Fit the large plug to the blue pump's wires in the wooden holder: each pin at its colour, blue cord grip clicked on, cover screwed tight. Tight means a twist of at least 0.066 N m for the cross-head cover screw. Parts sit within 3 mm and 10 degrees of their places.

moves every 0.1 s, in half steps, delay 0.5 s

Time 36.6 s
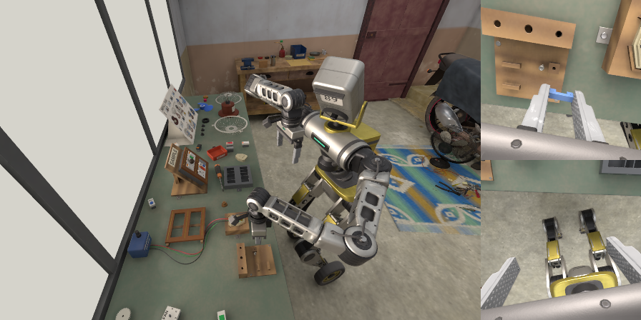C539 R544626417500600500465500594110e517584483 L513681361500600500498500600029e576637327

L455514542
L477520519
L493516504
hold
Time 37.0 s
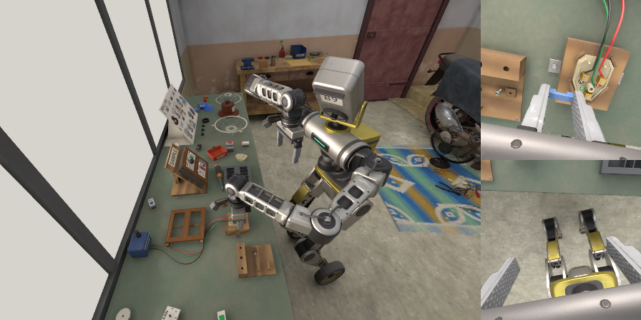C539 R544626417500600500465500594110e517584483 L496681376501600500495500600029e559636342

L500502500
hold
hold
L500504500
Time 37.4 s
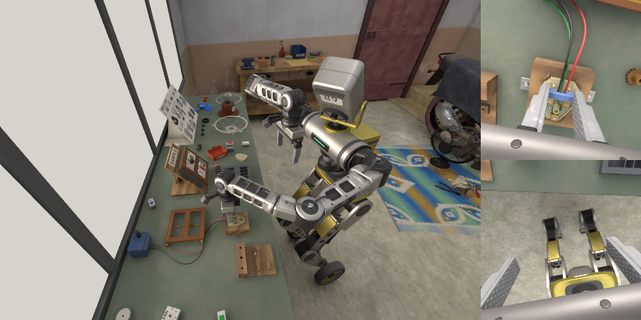C539 R544626417500600500465500594110e517584483 L486684385500600500493500600029e550635354

L500508503499498499500
L499510501
L500508500500500500500
L501508499
L501508499
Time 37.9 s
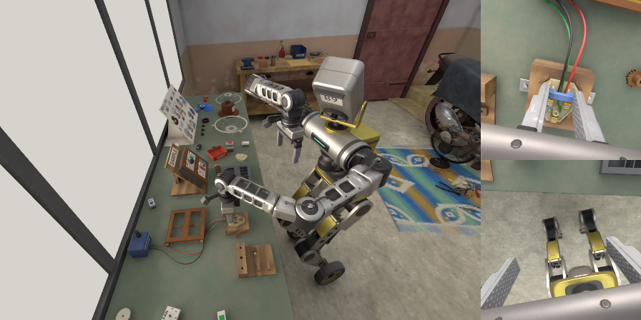C539 R544626417500600500465500594110e517584483 L486684386500600500493500600029e550636354

L500508500
L499510499
L500514500
L500518500
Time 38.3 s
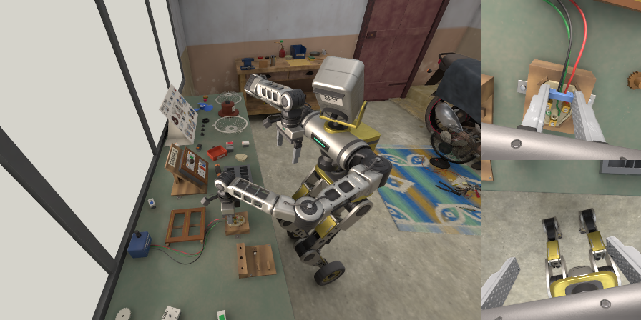C539 R544626417500600500465500594110e517584483 L486686386500600500492500600029e550637354

L500520500
hold
hold
hold
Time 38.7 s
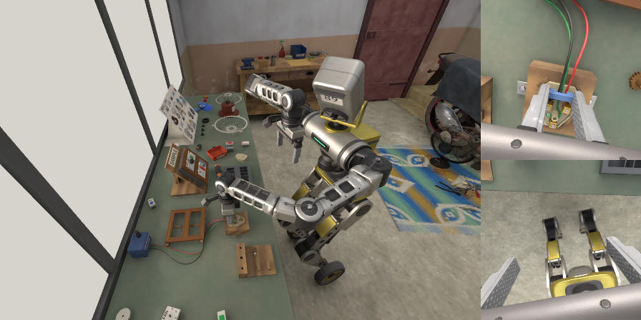C539 R544626417500600500465500594110e517584483 L486687386500600500492500600029e550637354

L500508500
L500504500
L500500500
L500496500
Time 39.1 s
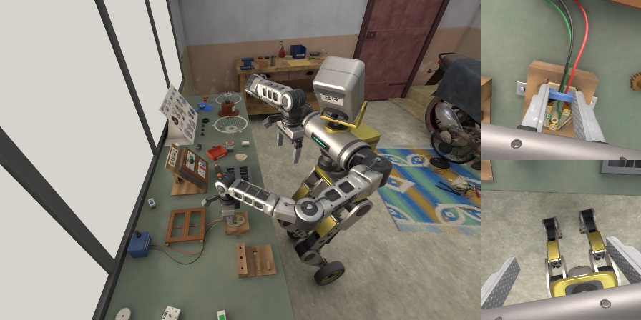C539 R544626417500600500465500594110e517584483 L486688386500600500492500600029e550638354

hold
L499496499
hold
hold
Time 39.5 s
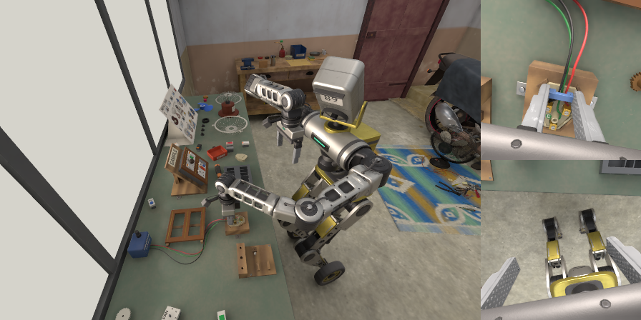C539 R544626417500600500465500594110e517584483 L486688386500600500492500600029e550637354

L501502501
L501506501500500500510
L500506500500500500508
hold
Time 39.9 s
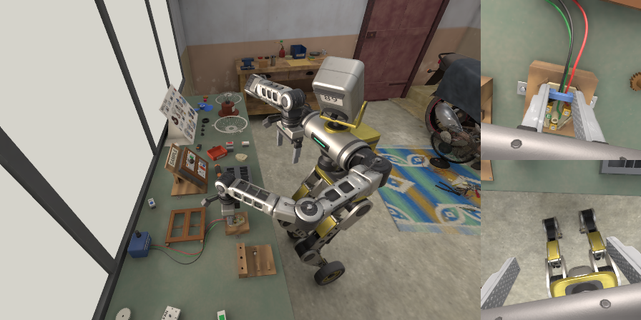C539 R544626417500600500465500594110e517584483 L486687385500600500492500600029e550637354

hold
R499502501 L500496500
R493508513500504500500 L500474500
R485518527500508500494 L503454497500496500500
R473532552500514500500 L515460481500476500500
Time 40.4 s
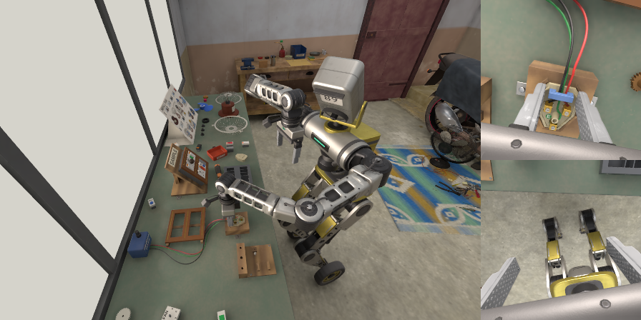C539 R544626417500600500465500594110e517584483 L486688386500600500492500600037e550637354

R461546571500520500495 L527480462500454500500
R454554581500524500500 L538496442500434500500
R455556584500526500496e490536598 L546502433500422500489
R456556585500526500500e499538598 L550504429501416499500
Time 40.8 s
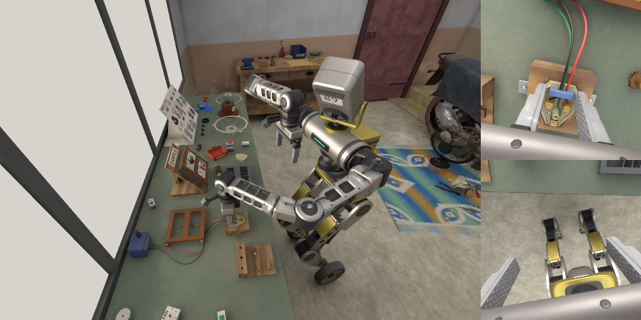C539 R543627419500600500467500595110e517584484 L486685385500600500492500600037e550637354

R456554585500526500495e506542596 L549502431501416499490
R453556585503524500500e510548594 L549504431500416500500
R453556585503524500496e518550591 L549504431500416500497
R453554585500524500500e528554592 L545508438500422497500
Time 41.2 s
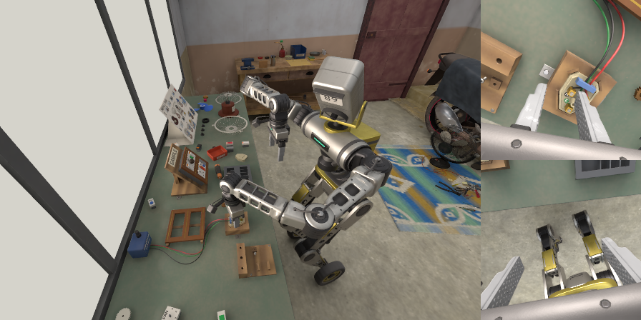C539 R536636432500600500480500598099e512590500 L491680378500600500463500593037e555635346

R455554586500526500495e537552587 L537516449500434497500
R455556586501526501500 L522528468500462500500
R455556584501524501495 L509534487500486500500
R455556584500524500500 L503524497
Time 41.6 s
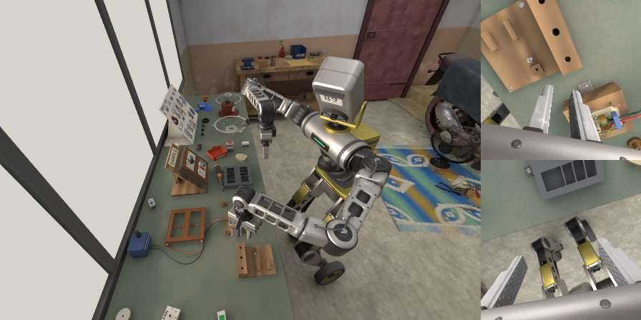C539 R524650452500600500501500600086e513600521 L503681362499600500412499547018e567637334

R453556585500526500496
R453554585501526501500
R455556584501524501496
R457560578500524500500
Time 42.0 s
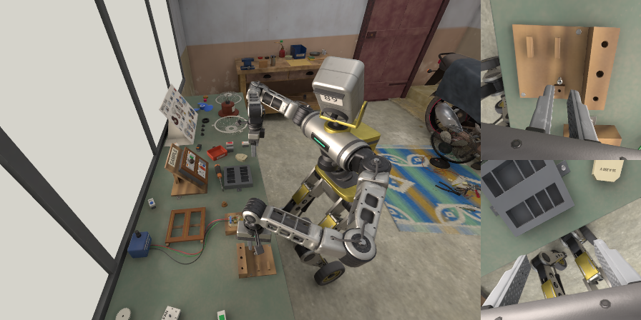C539 R516660468500600500517500598081e520611540 L510685353500600500401500511018e577640327

R464562568500522500500
R477554542501512501500
R491542519
R496522504
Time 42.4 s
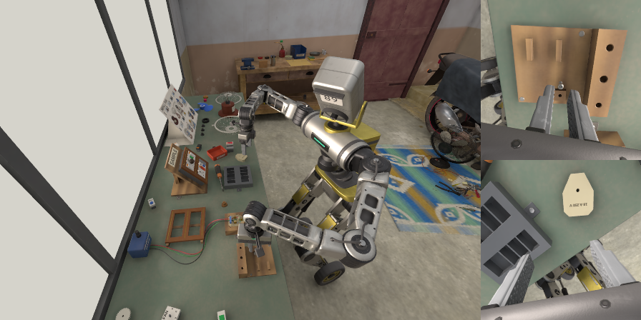C539 R504674488500600500538500593068e531621554 L510688352500600500400500510018e577641327

R499508501
hold
hold
R501512499
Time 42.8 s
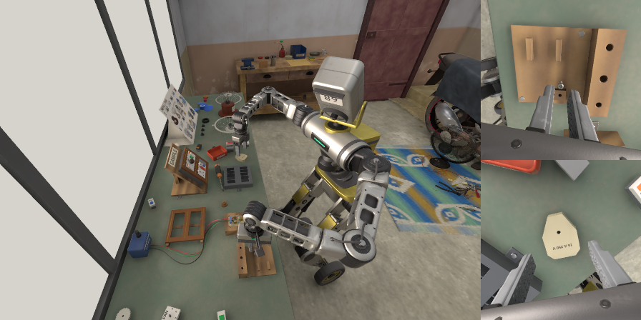C539 R498686500500600500549500587068e539626559 L510687352500600500400500510018e577641327

R500524497
R500530497
R500528500
R500526500
R500524500
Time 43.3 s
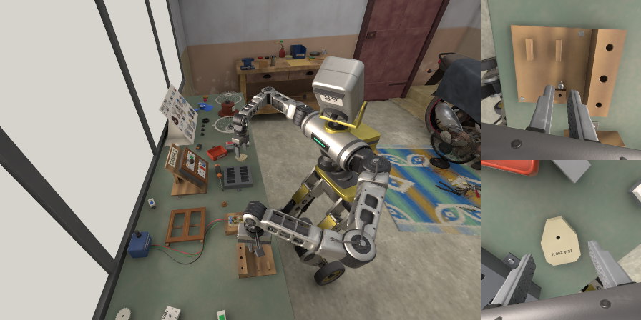C539 R497688501500600500548500587068e539627559 L510687352500600500400500510018e577641327

R500514500
hold
hold
R500500500500500500460
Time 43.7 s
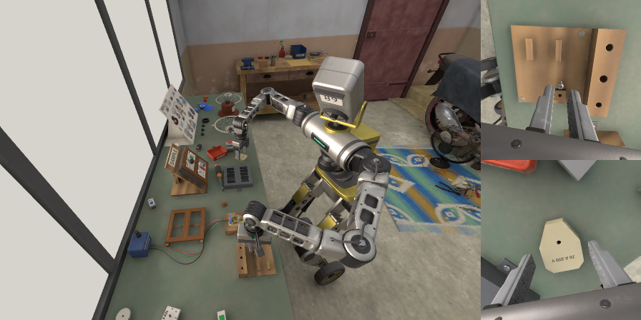C539 R497693500500600500548500588068e539627559 L510688352500600500400500510018e577641327

R500500500500500500460
R500500500500500500460
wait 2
R500500500500500500460
R500500500500500500490
R500500500500500500490
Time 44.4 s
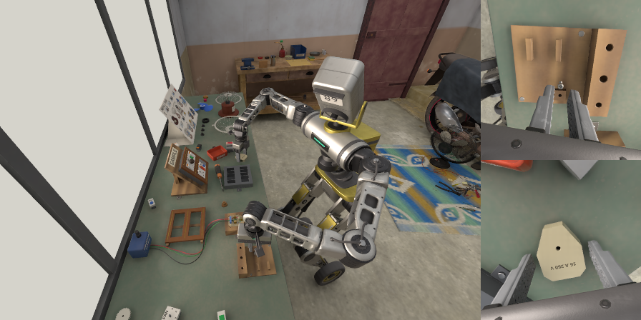C539 R497697500500600500548500587068e538628558 L510688352500600500400500510018e577641327

R500500500500500500490
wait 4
R500484500
R501466499
R500442494
R498426490500502500500
R499428475500512500500e481478488 Le500502500
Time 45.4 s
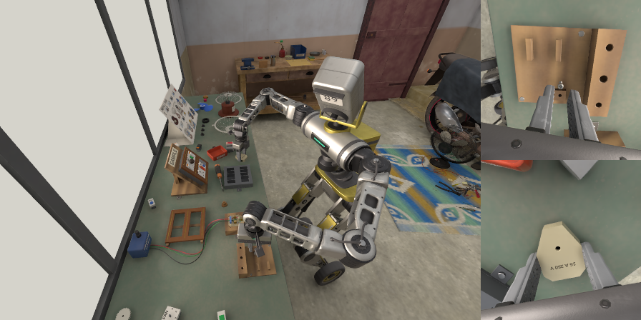C539 R497697500500600500548500587051e538628558 L510688352500600500400500510018e577641327

R497440456501524499500 Le501496499
R494458431501546499500
R493478408499566499500
R491490390499576501500
